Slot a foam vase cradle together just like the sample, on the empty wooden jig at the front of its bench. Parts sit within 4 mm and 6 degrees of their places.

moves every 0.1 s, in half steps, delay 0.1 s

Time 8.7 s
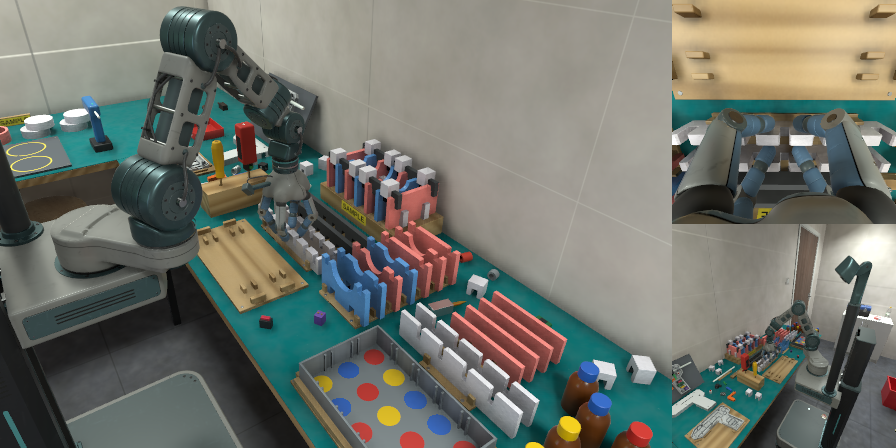C532 R472663507500600500520500598040t500470657i529500658m500529658r471500658e443545467

hold
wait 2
Rt500505500i495500500m500495500r505500500
hold
Rt500505500i494500500m500494500r506500500
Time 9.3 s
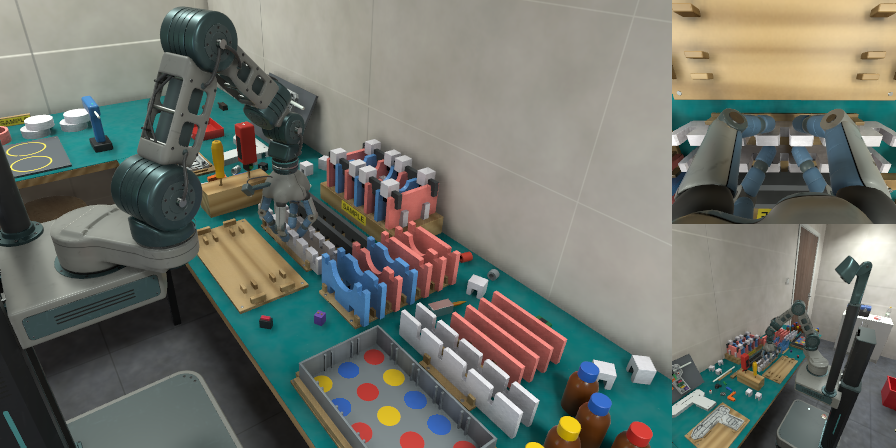C532 R472663507500600500520500598036t500472658i528500658m500528658r472500658e443545467

Rt500505500i494500500m500494500r506500500
Rt500505500i495500500m500495500r505500500
Rt500503500i497500500m500497500r503500500
Rt500502498i495500497m500495497r505500497
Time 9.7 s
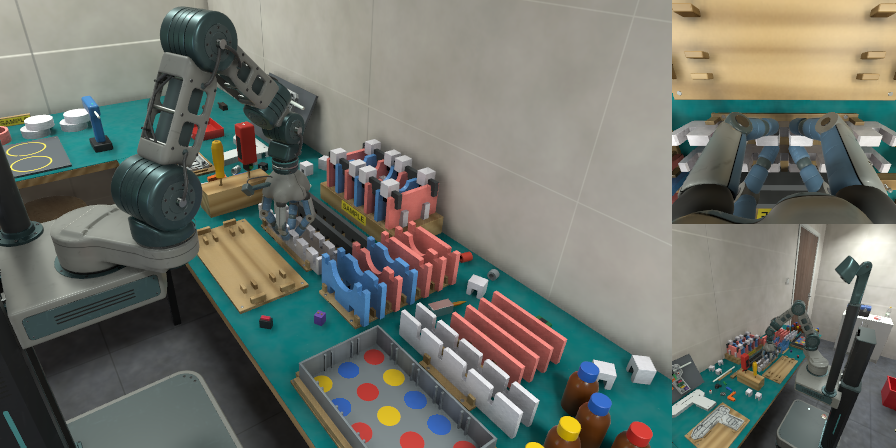C532 R472663507500600500520500598026t500477658i523500658m500523658r477500658e443545467

Rt500505497i491500495m500490495r510500495
R500496500i491500495
R500472500r507500497
R495450497i493500497m500493497
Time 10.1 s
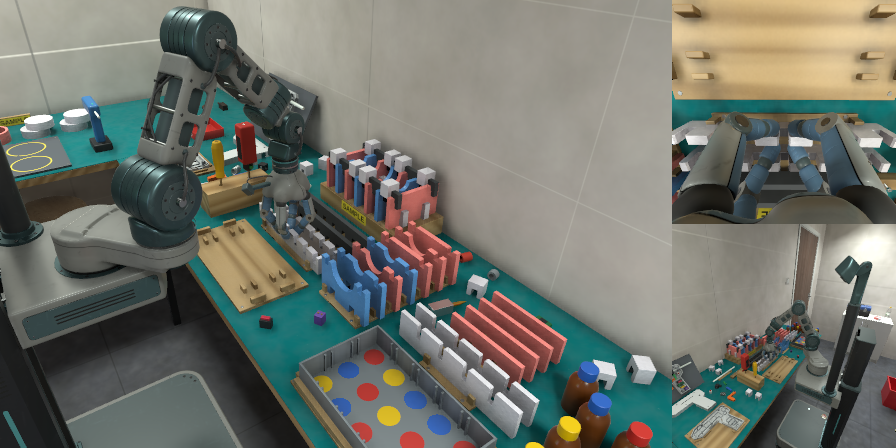C532 R472662507500600500520500598022t500479657i520500656m500520657r480500656e443545467

R465452477
R432470455
R413486442
R411496439
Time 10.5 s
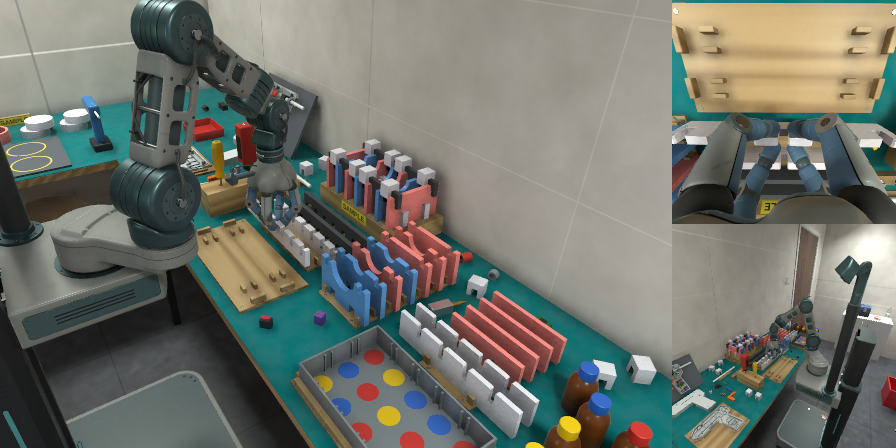C532 R462653501501600500520500598021t500480656i520500656m500519656r481500656e435540458

R411500439e454490429
R412502441e454500429
R427506449
R447510464
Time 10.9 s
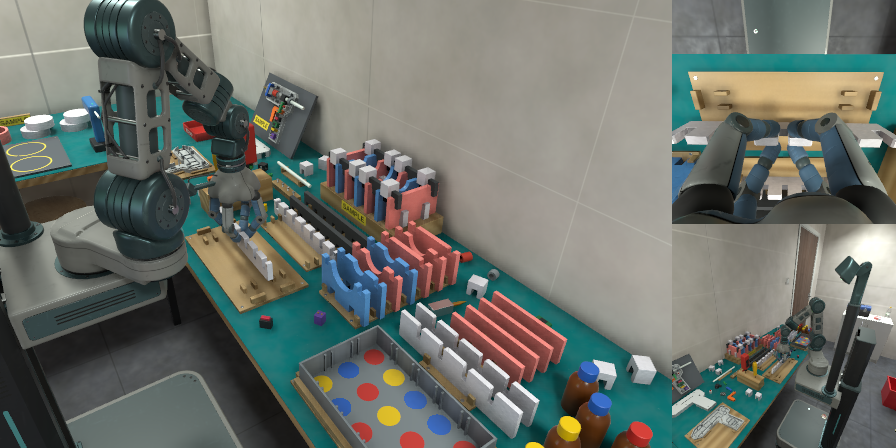C532 R444653488501600500520500598021t500480656i519500656m500519656r481500656e424537443

R472510485500500503500
R491506495
R500504500
hold
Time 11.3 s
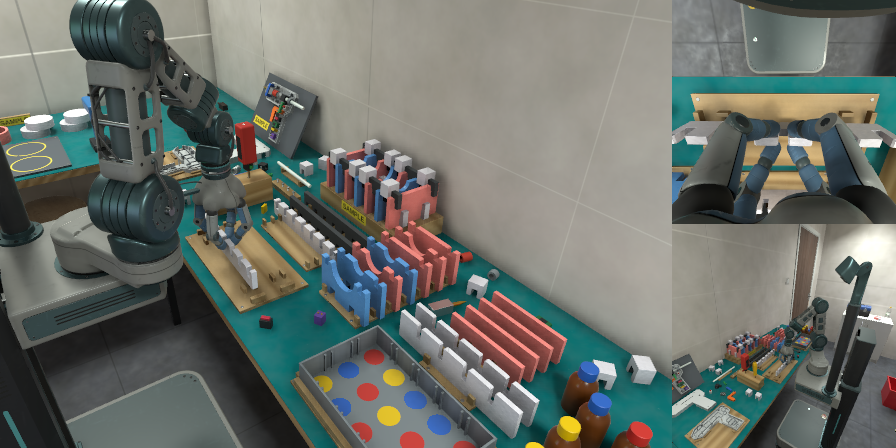C532 R438655485500600500520500598021t500480656i519500656m500519656r481500656e422537439

hold
hold
hold
R498512501i495499498e495508509
R497526503500498500500i495499498e495512519
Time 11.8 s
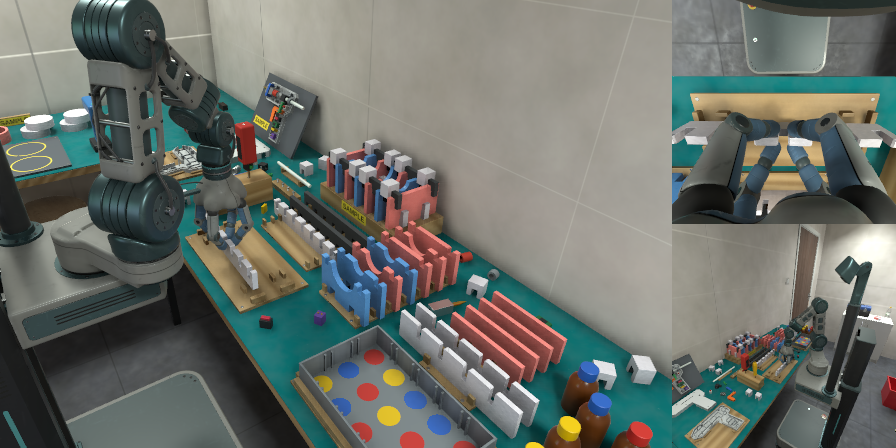C532 R438655485500600500520500598021t500480656i519500656m500519656r481500656e422537439

R498528501i495499498e502512522
R501522502i495499498r505499498e504508515
R500518500i495499498r505499498e502508512
R499516498i495499498r505499498e500506510
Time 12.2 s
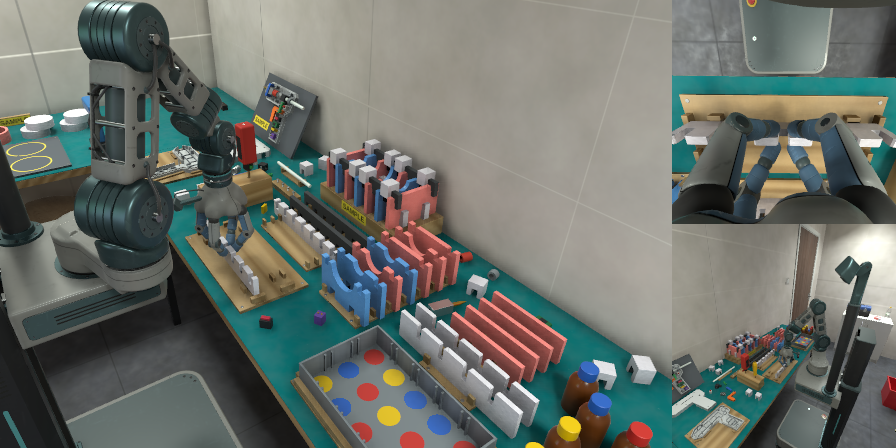C532 R438660486500600500519500598021t500480656i520500656m500519656r481500656e422539443

R501510502i494499498r505499498e501506507
Ri494499498r505499498
Ri495499498r505499498
Ri495499498r505499498
